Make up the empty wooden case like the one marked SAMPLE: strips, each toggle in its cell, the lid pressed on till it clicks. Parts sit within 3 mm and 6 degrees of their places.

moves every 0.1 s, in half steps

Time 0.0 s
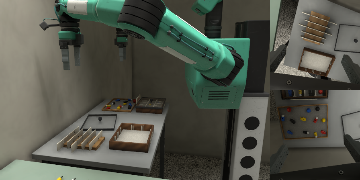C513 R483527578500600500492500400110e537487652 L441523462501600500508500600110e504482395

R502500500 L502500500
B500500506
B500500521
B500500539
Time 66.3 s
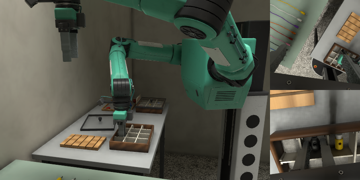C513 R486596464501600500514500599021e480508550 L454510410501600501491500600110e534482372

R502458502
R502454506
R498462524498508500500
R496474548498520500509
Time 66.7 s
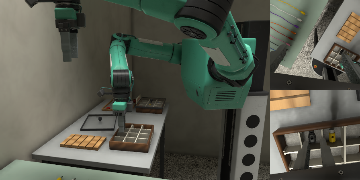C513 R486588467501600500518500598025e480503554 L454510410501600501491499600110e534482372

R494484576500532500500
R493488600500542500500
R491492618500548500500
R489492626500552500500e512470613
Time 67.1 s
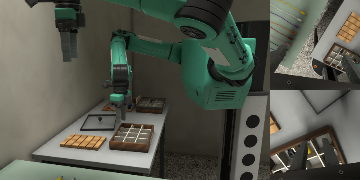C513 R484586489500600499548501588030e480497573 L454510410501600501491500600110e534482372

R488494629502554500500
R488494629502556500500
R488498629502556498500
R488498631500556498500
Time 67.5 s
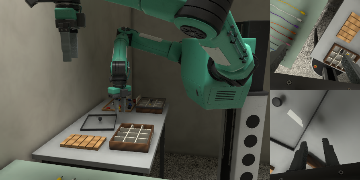C513 R481585516500600499579500561030e485493598 L454510410501600501491500600110e534482372

R488498631500554500500e551492620
R488500631502554500500e558494613
R488500629502554500500e564502609
R488502629502554498500e570510608
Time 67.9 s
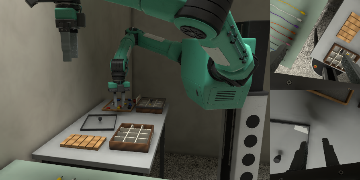C513 R478585543500600499597500526030e498493624 L454510410501600501491500600110e534482372

R488502629502554498500
R488504629502554500500e582542604
R488504629502556500500e589552601
R490506632502556500500e593560591
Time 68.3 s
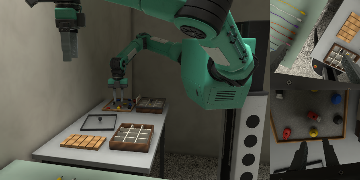C513 R476585571501600499599499485030e516500646 L454510410501600500491500600110e534482372

R488504629502554500500e594552577
R488508629502554500500e592542563
R486508627502554500500e584532550
R489510625502554500500e577524540
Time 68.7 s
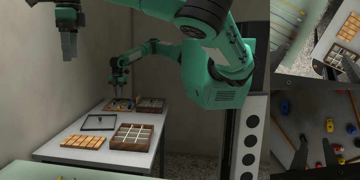C513 R473587598500600499585499448030e536510660 L454510410501600500491500600110e534482372

R489512614502548500500e562522529
R491514594502540500500e543516517
R494514558500524500500e518482503
R496510532500512500500e498456494
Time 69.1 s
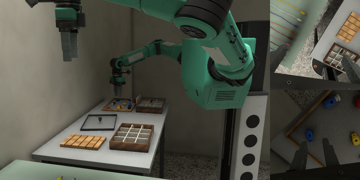C513 R471590614501600499570499429030e546512664 L454510410501600500491500600110e534482372

R496504524502508502500e498460494
R500506522502508500500e500486498
R501506514e504502502
Re498504500
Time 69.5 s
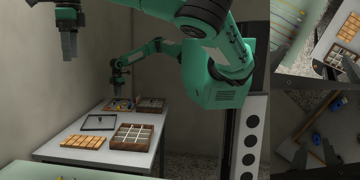C513 R470591618501600499567499425030e546507664 L454510410501600500491500600110e534482372

hold
hold
hold
hold
R504512494500496502500
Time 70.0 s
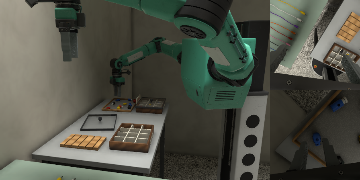C513 R470591618501600500567499426030e546508664 L454510410501600500491500600110e534482372

R505526492500494502500
R504534496e488514497
R500534498500498500500e490518499
R502526500e494516500
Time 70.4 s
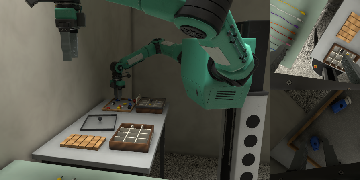C513 R471597617500600500569500428030e544510664 L454510410501600500491500600110e534481372

R502514500e498508500
R502506500e498508500
R502502498500500500471
hold
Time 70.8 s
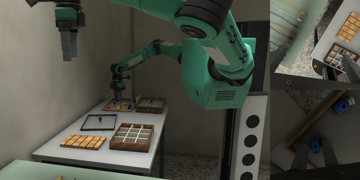C513 R471599617500600500569500428018e544511664 L454510410500600500491500600110e534481372

hold
hold
R502500500
R502490500
R502478500
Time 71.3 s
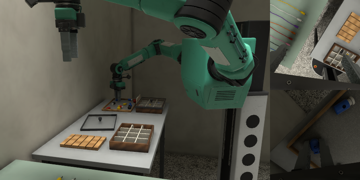C513 R471598617500600500569500428017e545512664 L454510410501600500491500600110e534481372

R502466498e512510505
R502460494500496500500e512514505
R505464480500476500500e502518502
R505468458500452500500e492512499
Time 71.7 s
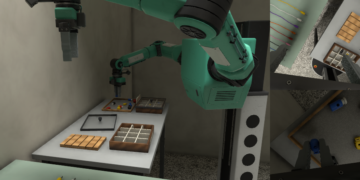C513 R471590614500600500577500436017e547514665 L454510410501600500491500600110e534482372

R511478439500428500500e478504494
R512482425500412502500
R514486419500404500500
R514490417500404500500
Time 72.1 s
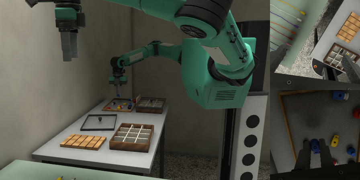C513 R474587599500600500600500496017e540514663 L454510410501600500491500600110e534481372

R512492417500404500500e451480478
R512494419500404500500e448476474
R514494419500404500500e446478470
R514494419498404500500e444482466
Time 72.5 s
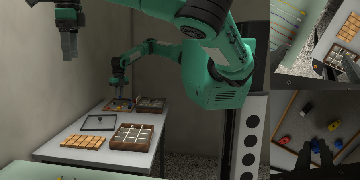C513 R476585581500600500579500562017e529510657 L454510410501600500491500600110e534482372

R514496419498404500500e443486464
R514496419500404500500e439486457
R514498419500404500500e437486451
R514498419500404500500e440488449
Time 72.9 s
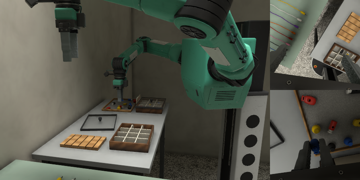C513 R479585564500600500519500598017e516506648 L454510410501600500491500600110e534482372

R514496419498404500500e444488450
R514498419498404500500e442490442
R514498419500404500500e442492440
R514500419500404500500e444494438
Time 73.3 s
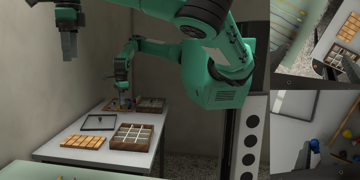C513 R482584547500600500450500587017e504504635 L454510410501600500491500600110e534482372

R514500419498404500500e449494434
R512500419498404500500e451494430
R512500419500404500500e452496424
R514502421500404500500e456500424
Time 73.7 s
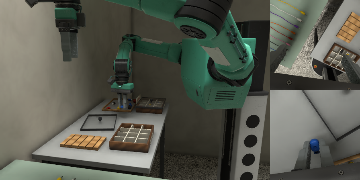C513 R484584529500600500406500533017e493503620 L454510410501600500491500600110e534482372

R516502421500404500500e460504425
R514502419498404500500e464506423
R514502419498404500500e468506421
R514504421500404500500e470510422
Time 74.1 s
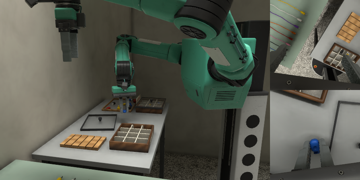C513 R487585512500600500407500464017e485503603 L454510410501600500491500600110e534482372

R514504421500404500500e474510420
R512506421500404500500e478510420
R514508421498404500500e482516420
R514510423498408500500e486514423
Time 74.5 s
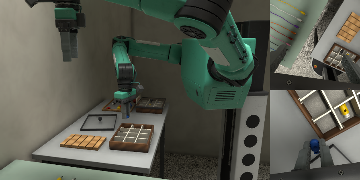C513 R490586495501600500453500412017e480506586 L454510410501600500491500600110e534482372

R511514437500424502500e489518435
R509514457500446502500e493516453
R506508478498470500500e498508478
hold
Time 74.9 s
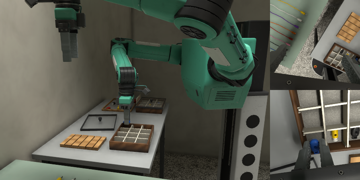C513 R491589487500600500485500401017e478508576 L454510410501600500491500600110e534482372

hold
R502500502
R502502500500502500500
R502510502500508500500
R502518502500512500500
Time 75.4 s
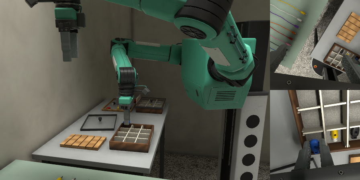C513 R491589487500600500482500402017e478509576 L454510410501600500491500600110e534482372

R502528502500510500500
R502534500
R502534500500500500500
R502526502
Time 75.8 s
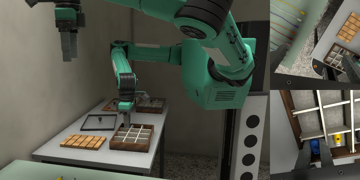C513 R491596487501600500478500402017e478513575 L454510410501600500491500600110e534482372

R502520502
R502514502
hold
hold
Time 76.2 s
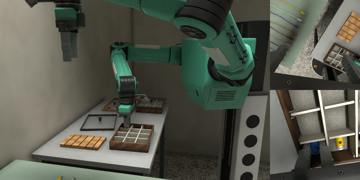C513 R491598487500600500478500402017e478514574 L454510410501600500491500600110e534482372

R502500500
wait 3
R502500502500500500510
R502500502500500500503
R500496502
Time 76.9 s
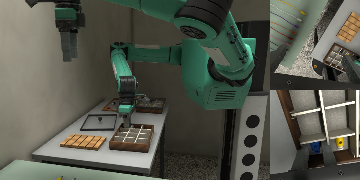C513 R491598487501600500478500402020e478514574 L454510410501600500491500600110e534482372

R500482500
R502468500
R504454500
R502450498
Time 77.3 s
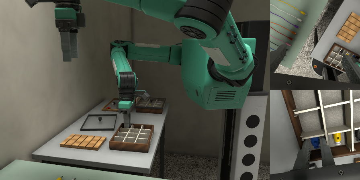C513 R491592487500600500478500402020e478511575 L454510410501600500491500600110e534482372

R499452488
R496466472
R494486451500498500500
R494506447500496500500
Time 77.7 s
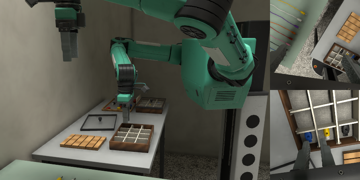C513 R490585481500600500479500402020e478508571 L454510410501600500491500600110e534482372

R497522462
R499524482
R500514494
hold
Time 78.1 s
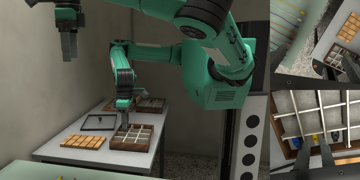C513 R489589475501600500480500402020e478511565 L454510410501600500491500600110e534482372

hold
R502500502
R502506502
R502518502
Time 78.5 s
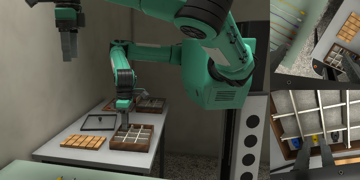C513 R489590475501600500480500402020e478511565 L454510410501600500491500600110e534482372

R502528502
R502532502
R502530502
R502522500
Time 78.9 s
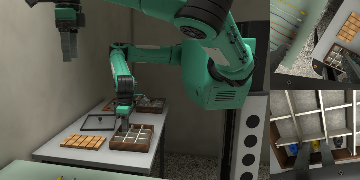C513 R489596475501600500480500402020e478515564 L454510410501600501491500600110e534482372

R502514500
R502508502
R500504502
R500502502
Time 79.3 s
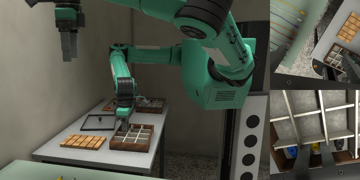C513 R489598475501600500480500402020e478516564 L454510410501600500491500600110e534482372

hold
R502500502500500500480
hold
hold
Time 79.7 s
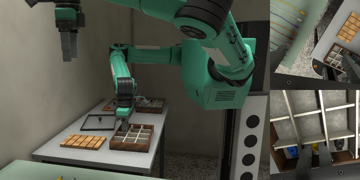C513 R489598475501600500480500402013e478516564 L454510410501600501491500600110e534482372

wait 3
R500496502
R498496502
R496500502e500494500
hold
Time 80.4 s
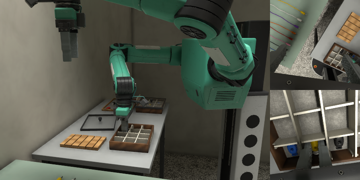C513 R489598476501600500480500402013e478516564 L454510410501600501491500600110e534481372

R500504500
hold
hold
R502500502500500500510
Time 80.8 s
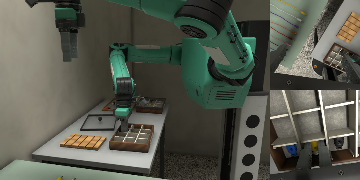C513 R488598475501600500480500402013e478515564 L454510410501600500491500600110e534481372

R502500502500500500505
hold
hold
hold
hold
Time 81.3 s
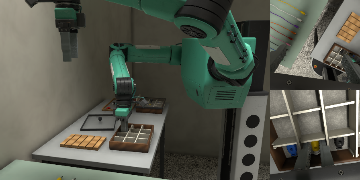C513 R488598476501600500480500402018e478515564 L454510410501600501491500600110e534481372

R502486500
R502472500
R502458502
R500454506500498502500
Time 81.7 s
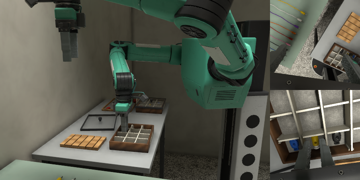C513 R488592476501600500480500402018e478513564 L454510410501600501491500600110e534481372

R494460522500494502500
R489472545500486500507
R480482577500478498500
R472488600500472498500
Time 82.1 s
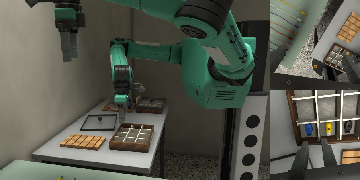C513 R485586487501600500492500400025e478509574 L454510410501600501491499600110e534481372

R467490616500466500500
R465492624500464500500e525490624
R464496628500462500500e533492623
R464498628500462500500
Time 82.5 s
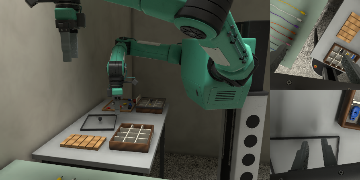C513 R477585513500600499519499402025e483507600 L454510410501600501491500600110e534482372

R464500628502462500500
R464502628502464500500
R464502628502464500500
R464504628500462500500e563506595
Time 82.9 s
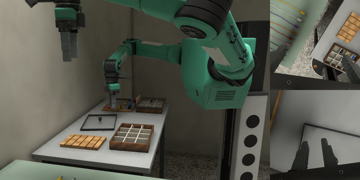C513 R469585540500600499545499411025e494509624 L454510410501600500491500600110e534481372

R464508628500462500500e566506587
R467510624502464500500e563508575
R470514612502466500500
R473516596502470500500
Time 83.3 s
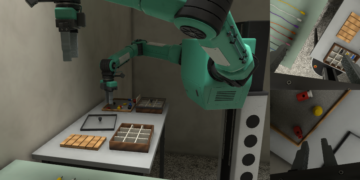C513 R462587565500600499566499425025e508511641 L454510410501600500491500600110e534482372

R481520571502480502500
R489520543502488502500
R497512520
R500504506500498500500
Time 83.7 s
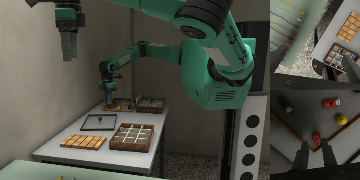C513 R459591573500600500572500431025e513514646 L454510410501600500491500600110e534482372

hold
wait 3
R502500498
R502500496
hold
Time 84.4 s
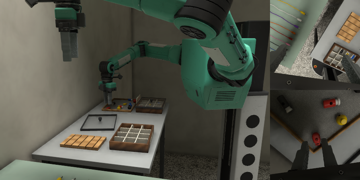C513 R459591573500600500572500431025e513514646 L454510410501600500491500600110e534482372

hold
hold
R504512500500496500500
R506526500500494500500
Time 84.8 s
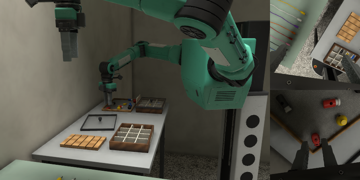C513 R460592573500600500573500432025e512514646 L454510410501600500491500600110e534482372

R506534500
R502532500
R502524500
R502516500
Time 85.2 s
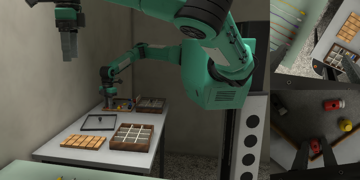C513 R460598573500600500574500433025e512517645 L454510410501600500491500600110e534482372

hold
R502502500500500502475
hold
hold
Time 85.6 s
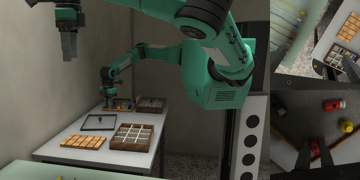C513 R460599573499600500574500433017e512517646 L454510410501600500491500600110e534482372

hold
R502498500
R502488500e500488500
R502476500
R500466500
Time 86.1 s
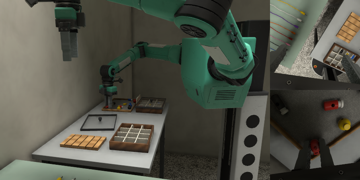C513 R460596573499600500574500433017e512515646 L454510410501600500491500600110e534481372

R502462498
R509464483500504498500
R517468463500510500500
R525474438500518500500
